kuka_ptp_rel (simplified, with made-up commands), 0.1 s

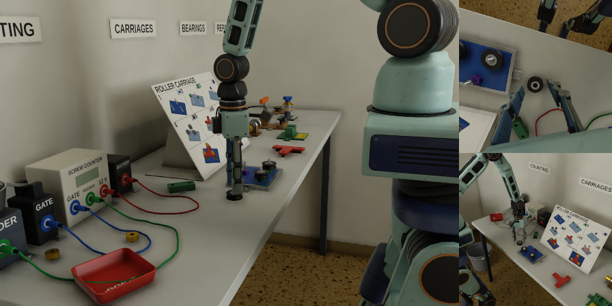R joints 21 42 5 121 -11 17 -36, 413 -112 844, 0 0 -100, -50 87 0, 59. Torso joints 431. Base. Camera 68 826 1206, 34 -90 -28, -94 -35 -3

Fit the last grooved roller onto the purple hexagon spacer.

PTP_REL {A1 -0.16, A2 0.74, A3 -0.18, A4 -0.23, A5 -0.08, A6 -0.50, A7 0.09}
